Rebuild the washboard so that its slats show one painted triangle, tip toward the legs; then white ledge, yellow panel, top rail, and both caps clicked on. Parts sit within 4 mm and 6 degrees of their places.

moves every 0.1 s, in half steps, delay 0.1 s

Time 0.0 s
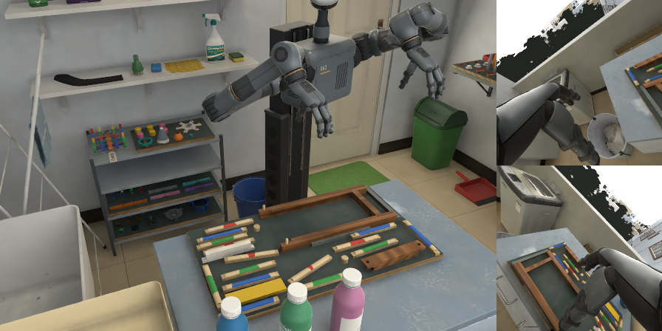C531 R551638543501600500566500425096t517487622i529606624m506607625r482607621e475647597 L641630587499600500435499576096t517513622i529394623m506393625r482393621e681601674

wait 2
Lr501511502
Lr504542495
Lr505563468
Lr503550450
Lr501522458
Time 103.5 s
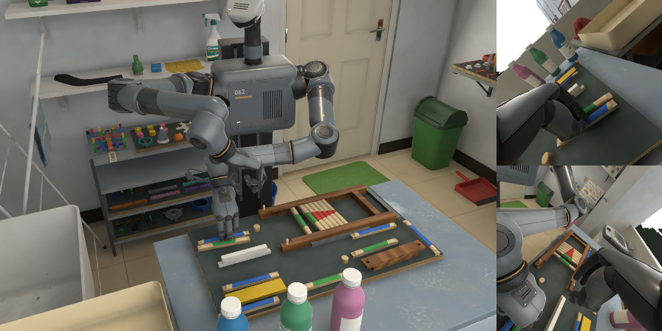C531 R501658490501600500593499538022t517528623i525566624m506566625r487540567e415611537 L482705497500600498471502596004t517463623i524443625m506443624r487460567e561659553

L486502535
L486502533e494500500
L493502519i500500499
L498496506t499500500
L500476500
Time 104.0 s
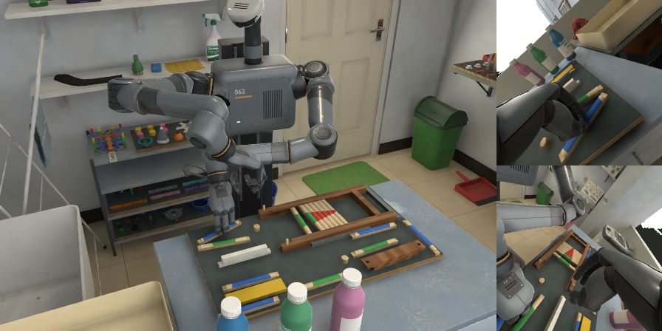C531 R501658490501600500593499538022t517528623i525566624m506566625r487540567e415611537 L479705504500600497471502596005t517464623i524442625m506443624r487460567e560660554

L500450500
L500426500t500498500m500501500e499460484
L502412502t501494498i500502499m500503499r500500498e501452482
L513410507502510498500t501493498i500503500r500500497e517462487
L527418514502522498500t500502501i500500501m500499501r500500501e541472491
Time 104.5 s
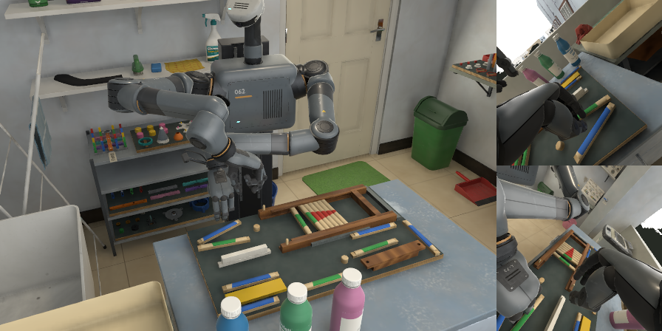C531 R501658490501600500593499538022t517528623i525566624m506566625r487540567e415610537 L479690504500600497472502596002t517462623i524443624m506444624r487460566e561653551

L552446524502542500500m500498501r500500502
L575478537502558500500
L585496544502566500500
L583500546502566500500
L581500544502566500500
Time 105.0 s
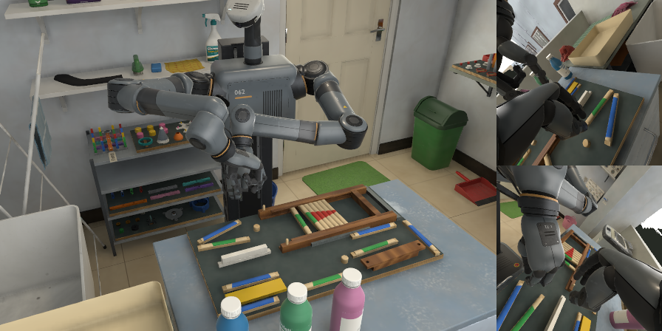C531 R501658490501600500593499538022t517528623i525566624m506566625r487540567e415611537 L492678511500600498507502600003t517463624i524443625m506443625r487460567e586651555

L581502544502568498500
L583502544502568498500e610480584
L583502544504566500500
L583502544504566502500
L581502542504564500500
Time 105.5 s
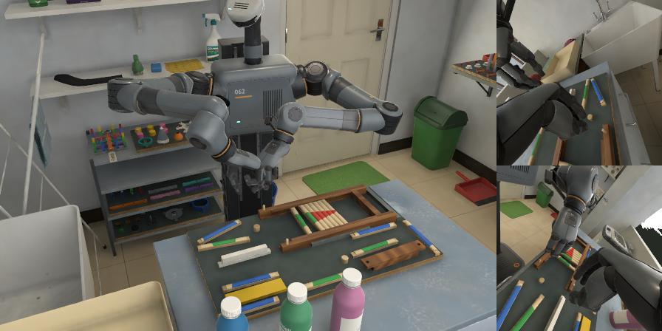C531 R501658490501600500593499538022t517528623i525566624m506566625r487540567e415610537 L516678525500600499570501572004t517463624i524443625m506443625r487460567e616648576

L565500534502552500500
L544500523502538502500
L523500512502520502500
L508502501502506500500
hold
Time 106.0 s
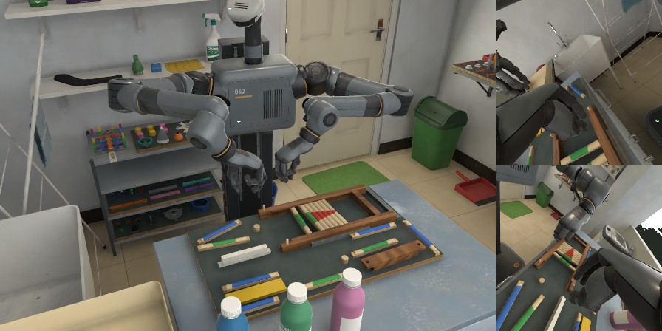C531 R502658490501600500593499538022t517528623i525566624m506566625r487540567e415610537 L531678533498600500593502537004t517463624i524443625m506443625r487460567e628642592

L500500500
R498502500500502500500 Lt500502500i500498500m500498500
R492514501500518500500 Lt500508500i501492500m500492500
R486532501500538500500 Lt500509500i501491500m500491500
R478546504500556500500 L498500500
